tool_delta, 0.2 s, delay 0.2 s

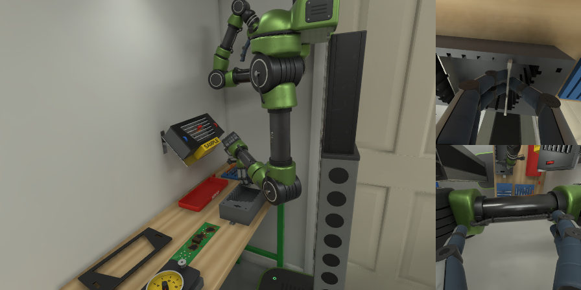R 194 -42 1221, 0 100 0, -92 0 40, 126, tips 0 -75 146, 12 74 147, -12 74 147. L 104 542 1044, 12 98 -15, 52 6 85, 0, tips 0 7 144, 12 -7 146, -12 -7 146. Base. Camera 1471, -2 31 95, 100 7 0

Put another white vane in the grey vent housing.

R501500500500500500500 L504501527470499505501t500486494i500514493m500513494 B500500500
